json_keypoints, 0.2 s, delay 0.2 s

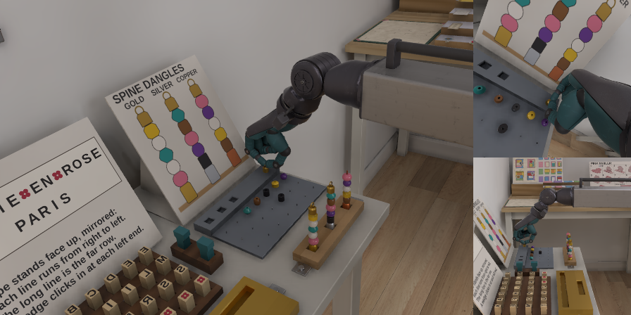R 817 243 825, -5 4 -100, 95 31 -4, 0, tips 17 40 103, 20 52 102, 7 32 74, -9 29 69, -16 30 59. Base. Camera 186 635 1300, 76 -39 -51, -51 -85 -11
{"arm": {"points": [823.3, 238.7, 944.4, 807.3, 240.1, 825.1, 826.3, 246.3, 824.3], "thumb": [17.4, 40.4, 102.9], "index": [19.9, 52.0, 102.1], "middle": [6.7, 31.7, 74.4], "ring": [-8.5, 28.6, 68.7], "little": [-16.3, 30.1, 58.9]}, "base": [0.0, 0.0, 0.000]}

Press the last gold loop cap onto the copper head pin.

{"arm": {"points": [797.2, 230.9, 976.3, 780.2, 232.0, 857.1, 799.5, 237.9, 856.1], "thumb": [18.5, 43.3, 102.0], "index": [21.0, 49.0, 100.2], "middle": [6.7, 32.0, 71.6], "ring": [-8.5, 28.5, 63.8], "little": [-16.3, 31.1, 57.9]}, "base": [0.0, -0.1, 0.000]}
